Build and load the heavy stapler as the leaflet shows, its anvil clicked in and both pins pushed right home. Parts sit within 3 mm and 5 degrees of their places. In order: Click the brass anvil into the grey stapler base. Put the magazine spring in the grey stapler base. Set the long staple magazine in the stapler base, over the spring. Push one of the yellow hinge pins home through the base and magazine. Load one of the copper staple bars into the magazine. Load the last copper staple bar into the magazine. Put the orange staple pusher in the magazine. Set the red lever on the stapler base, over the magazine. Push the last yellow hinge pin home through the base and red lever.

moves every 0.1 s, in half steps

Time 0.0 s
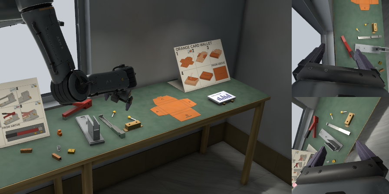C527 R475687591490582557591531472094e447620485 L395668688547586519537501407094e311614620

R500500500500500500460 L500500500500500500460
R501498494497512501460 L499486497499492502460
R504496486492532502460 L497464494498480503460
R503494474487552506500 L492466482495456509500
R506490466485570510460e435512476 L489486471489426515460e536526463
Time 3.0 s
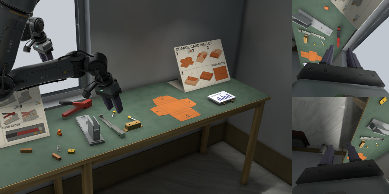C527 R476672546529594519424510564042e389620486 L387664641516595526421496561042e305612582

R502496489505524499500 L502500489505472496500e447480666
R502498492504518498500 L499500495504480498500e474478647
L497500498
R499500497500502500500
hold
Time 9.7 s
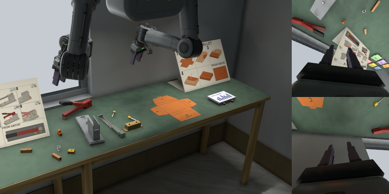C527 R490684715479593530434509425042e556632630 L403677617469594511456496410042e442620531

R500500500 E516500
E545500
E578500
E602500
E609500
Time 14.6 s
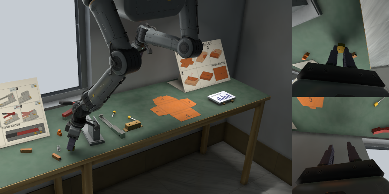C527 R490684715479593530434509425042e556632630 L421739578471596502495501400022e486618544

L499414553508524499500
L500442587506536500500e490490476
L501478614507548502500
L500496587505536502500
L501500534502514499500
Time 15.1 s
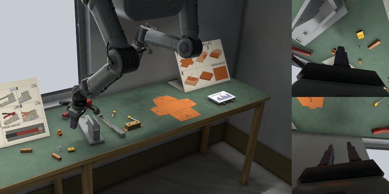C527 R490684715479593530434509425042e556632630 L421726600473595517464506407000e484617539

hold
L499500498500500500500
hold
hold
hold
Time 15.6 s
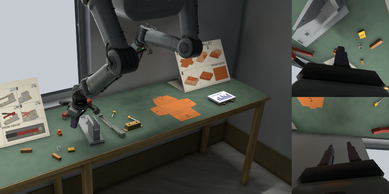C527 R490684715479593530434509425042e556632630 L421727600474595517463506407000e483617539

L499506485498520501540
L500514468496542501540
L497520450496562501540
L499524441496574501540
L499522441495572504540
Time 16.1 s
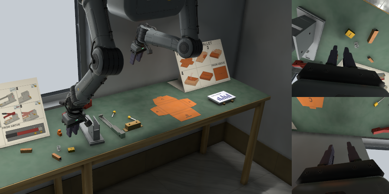C527 R490684715479593530434509425042e556632630 L421731589483595524423502437029e471614528

L500520451497562503528
L501516466498548501500
L498510475498532501500
L500504487500516500500
hold
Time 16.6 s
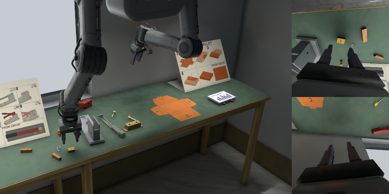C527 R490684715479593530434509425042e556632630 L421734581490596528406500465050e458610521

L500500500500500500500
hold
L501504502
L501526502
L501548502
L501550502
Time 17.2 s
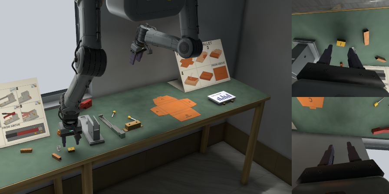C527 R490684715479593530434509425042e556632630 L421740582490596528406500465050e457614524

L500542500
L499524498
hold
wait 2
L502500499500500500460
L500500500500500500460
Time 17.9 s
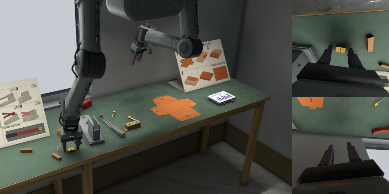C527 R490684715479593530434509425042e556632630 L421746582490596528406500465050e456617527

L500500500500500500460
hold
hold
L500500500500500500460
hold
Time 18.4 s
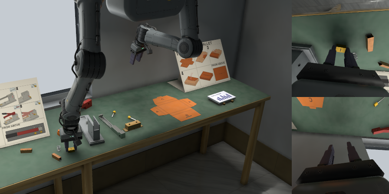C527 R490684715479593530434509425042e556632630 L421746582490596528406500465029e456617527

hold
L501486504498502501500
L501460510499506503500
L502444535496522506500
L500444574491544510500
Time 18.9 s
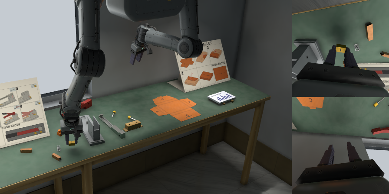C527 R490684715479593530434509425042e556632630 L422737587490596526403496477029e456614524

L501454606488560515500
L502462616489568517500
L505466617493570515500
L505468617494570515500
L505468617496570512500
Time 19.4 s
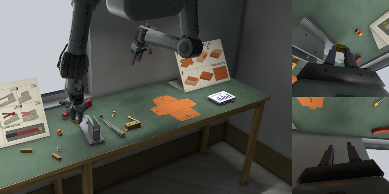C527 R490684715479593530434509425042e556632630 L423727619492597524411482542029e441621531

L505468619496572508500
L505476619496572506500
L506492616495572504500
L507520595496562499500
L506552559496540495500
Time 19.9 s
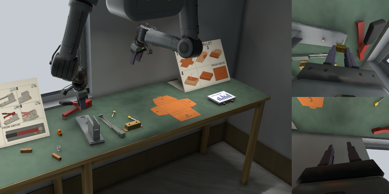C527 R490684715479593530434509425042e556632630 L424726648503598521454482587029e427631555

L505566526495520493500
L505556507497508492500
L501534502
L499514498
hold
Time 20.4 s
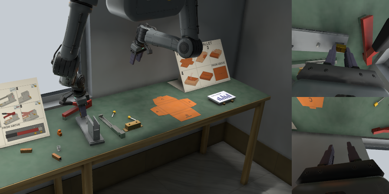C527 R490684715479593530434509425042e556632630 L425737650508598519459486590029e426634566

hold
hold
L502508499
L502514499498500501500
L503512501
L501510502
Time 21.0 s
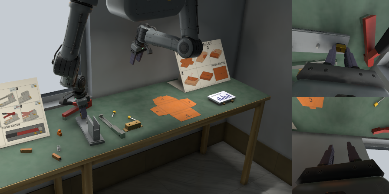C527 R490684715479593530434509425042e556632630 L425739650508598519459486590029e426634567

L504506499
L506504498
L505502496499500496500
L503502497497500492500
L500504500494500483500
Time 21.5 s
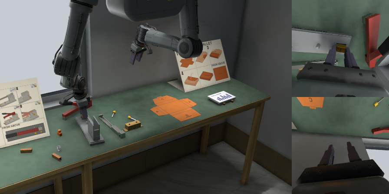C527 R490684715479593530434509425042e556632630 L426740650510598518458488590029e426634569

L500506500492500477500e503506539
L498504501493500479500
L498504501494500483500
L498508501
L498512501
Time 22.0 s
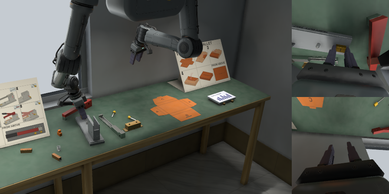C527 R490684715479593530434509425042e556632630 L425741650527596512457500590029e426635578

L499518498
L499522498
L499522498
hold
hold
L500516500498498501515
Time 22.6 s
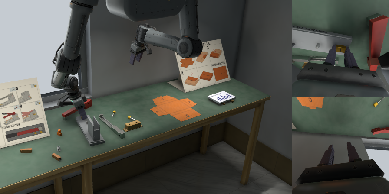C527 R490684715479593530434509425042e556631630 L425741650527595512458500591029e425635578

L499510498
L500508500501500502500
hold
hold
hold
hold
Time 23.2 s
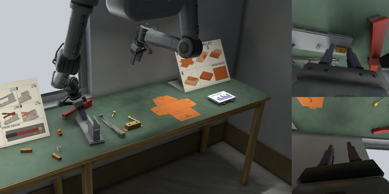C527 R490684715479593530434509425042e556632630 L425742650527596512458500591043e425635578

hold
hold
L501502502500498500500
L499480498500494500500
L496460489500484500500
L486462460503456503500
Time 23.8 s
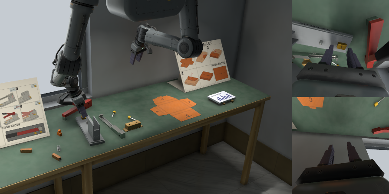C527 R490684715479593530434509425042e556632630 L425736648525596515449499586044e426635573

L481476433504428505500
L478488419505412507500e578480382
L474496418505408507500e588476400
L473502416503408508500
L470502415501408508500
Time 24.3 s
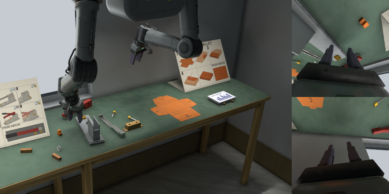C527 R490684715479593530434509425042e556632630 L418734626499596529402493520044e446630546

L474502412500408506500
L475502409501408502500
L474502407502410499500
L474502407504410499500
L479502408506410498500
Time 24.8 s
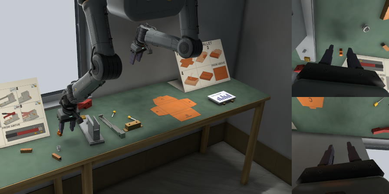C527 R490684715479593530434509425042e556632630 L411734601478595520422495438044e468624540

L480502412506412498500
L483502419506422498500
L485502431506436498500
L489500449504452501500
L491500467503466501500
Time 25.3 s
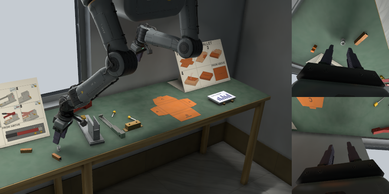C527 R490684715479593530434509425042e556632630 L407735582470595508473500404044e482621545

L497500484500482500500
L498500494
hold
hold
L499526503
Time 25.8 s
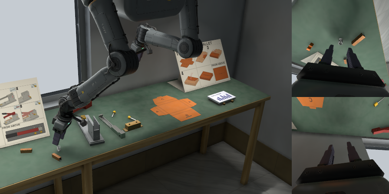C527 R490684715479593530434509425042e556632630 L406735581470595507477500403044e483622546

L497550503
L497552503
L498542501
L500524500
hold
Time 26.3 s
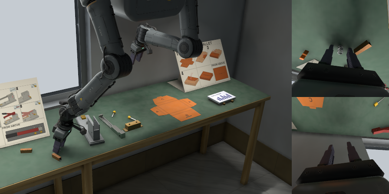C527 R490684715479593530434509425042e556632630 L406746581470595507477500403044e477626551

hold
hold
L500500500500500500468
hold
hold
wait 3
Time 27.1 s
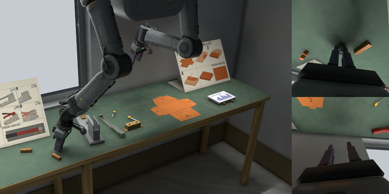C527 R490684715479593530434509425042e556632630 L406746581470595507477500403015e477626551

L501486502
L503458501502502499500
L512436521502512499500
L525428553500526500500
L538438586500540500500
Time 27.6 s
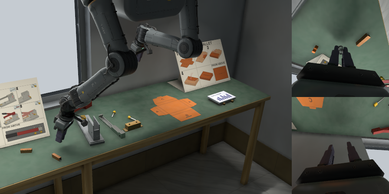C527 R490684715479593530434509425042e556632630 L409734587471595510468500405015e483621546

L547460604500550500500
L549476612500554500500
L553482615500556500500
L554484613500556500500e478516510
L553488609500554500500
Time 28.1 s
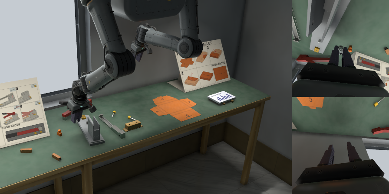C527 R490684715479593530434509425042e556632630 L423726617479595523426500433015e480622545

L547502598500550500500
L536524581502540499500
L525538553502526499500
L512542523500512500500
L504532505
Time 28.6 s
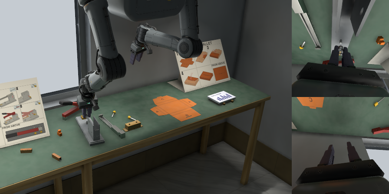C527 R490684715479593530434509425042e556632630 L431732635487595528408500460015e472629552

L500514500
hold
L499500498
hold
hold
L500506500
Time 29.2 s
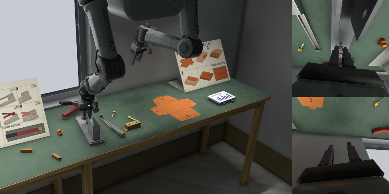C527 R490684715479593530434509425042e556632630 L431734635487595528408500460015e471630553

L501514502
L501516502
L501516502
L500516500
L500516500
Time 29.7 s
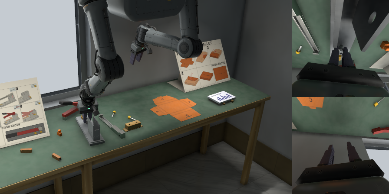C527 R490684715479593530434509425042e556632630 L432738635487595528408500460015e470631555

L500512500
L500508500
L498504501
hold
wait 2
L499500498499500498528
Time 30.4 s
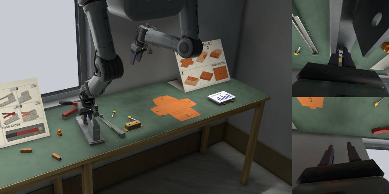C527 R490684715479593530434509425042e556632630 L431740636487595528408500460015e469631557

hold
L500500500
hold
hold
hold
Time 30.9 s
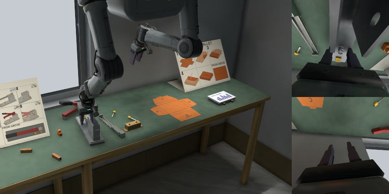C527 R490684715479593530434509425042e556632630 L431740635488595528409500460043e469631557

L500486500
L500458500
L515436499499498503500
L540428501498492501500
L571452503497486499500
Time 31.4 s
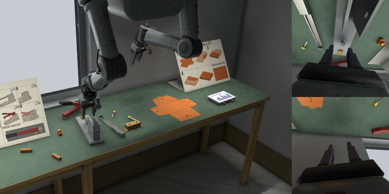C527 R490684715479593530434509425042e556632630 L435728635487595527410500457043e474627551

L595500505497484499500
L599534506497482497500
L588542503497484497500
L569534504497488499500
L549526502497490499500
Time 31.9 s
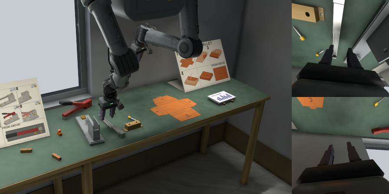C527 R490684715479593530434509425042e556632630 L459734636485596522417500445043e485625557

L530516502e505502513
L511506500e497502503
Le497502499
hold
hold
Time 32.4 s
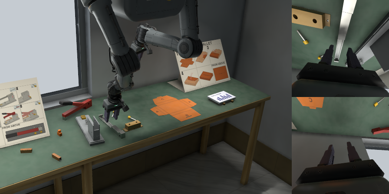C527 R490684715479593530434509425042e556632630 L463736637485597521418500443043e485626558

L502526499
L502550499
L503550503
L503542501
L500524500
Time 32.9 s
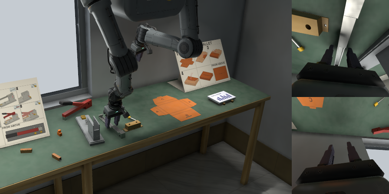C527 R490684715479593530434509425042e556632630 L463746637485597522418500443043e483629564

hold
L500500500
hold
L499500498500500500460
L500500500500500500460
L500500500500500500460
hold
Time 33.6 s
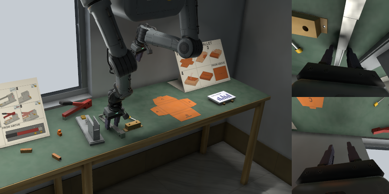C527 R490684715479593530434509425042e556632630 L463747637485597522418500443038e482629565

hold
L502500499500500500469
hold
hold
L500496500
L500476500
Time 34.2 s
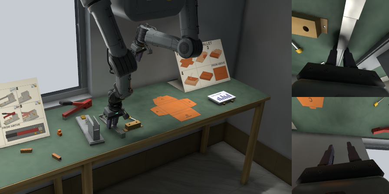C527 R490684715479593530434509425042e556632630 L463747637485597522418500443023e482629564

L498450501501500497500
L490424497504502494500
L478406493506506492500
L457408485506508492500
L438420479507510491500
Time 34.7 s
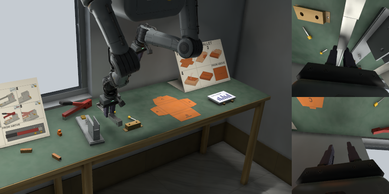C527 R490684715479593530434509425042e556632630 L459726635492596525416507446023e485623550

L423436474507512489500
L416450470507514489500
L421462473505512490500
L436476475504510492500
L461500486502508495500
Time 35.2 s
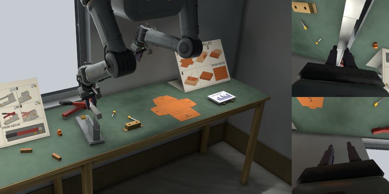C527 R490684715479593530434509425042e556632630 L438713628503595531412517456023e481621544

L483518493
L496516499
hold
hold
hold
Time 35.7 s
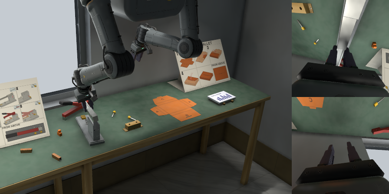C527 R490684715479593530434509425042e556632630 L436716627505595531411518458023e479623545

L500508500499500498500
L499516498497502499500
L498514501
L498510501500500500500
L500508500
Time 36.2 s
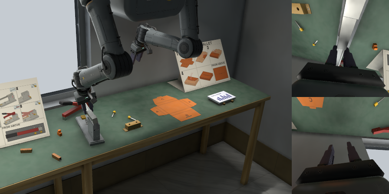C527 R490684715479593530434509425042e556632630 L435720627506595531411519458023e478624546

L499504498
L497500497
L495500498497500503500
L496504501494500513500
L498508501490500520500
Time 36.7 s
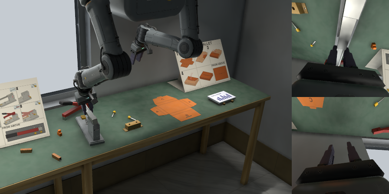C527 R490684715479593530434509425042e556632630 L435721627500596528410512457023e477624545

L499510498491500522500
L501512497491500518500
L502518499493500511500
L500526500
L500532500
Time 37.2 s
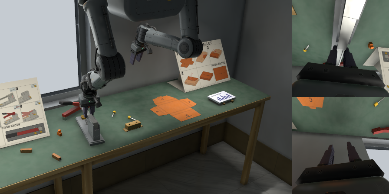C527 R490684715479593530434509425042e556632630 L435727627489597522410499457023e472625544

L502534499
L502532499
L500528500
L499522498
L501516497
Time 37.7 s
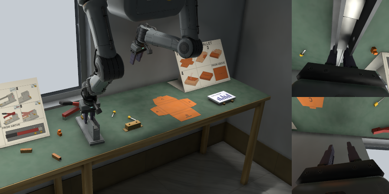C527 R490684715479593530434509425042e556632630 L435735626489597522410500457023e471627547

L502510499
L500504500
hold
hold
L500502500500500500514
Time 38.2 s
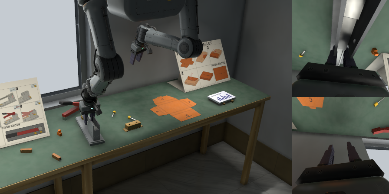C527 R490684715479593530434509425042e556632630 L436735626489597523410500457023e471627548

hold
hold
hold
hold
hold
